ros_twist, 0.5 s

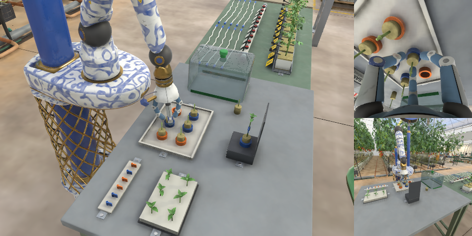R 368 -28 41, 12 3 -99, -57 82 -4, 37, tips 0 -26 146, 23 13 147, -23 13 147. Base. Camera 726 -745 719, -32 69 -65, 90 43 3

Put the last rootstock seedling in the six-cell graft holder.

twist: {linear: {x: 0.015, y: 0.013, z: 0.093}, angular: {x: 0.00, y: 0.01, z: 0.00}}
gripper: {position: 0.037}
thumb: {thumb_x: 0.000, thumb_y: 0.000, thumb_z: 0.000}
index: {index_x: 0.000, index_y: 0.000, index_z: 0.000}
middle: {middle_x: 0.000, middle_y: 0.000, middle_z: 0.000}
cmd_vel: {linear: {x: 0.000, y: 0.000}, angular: {z: 0.000}}
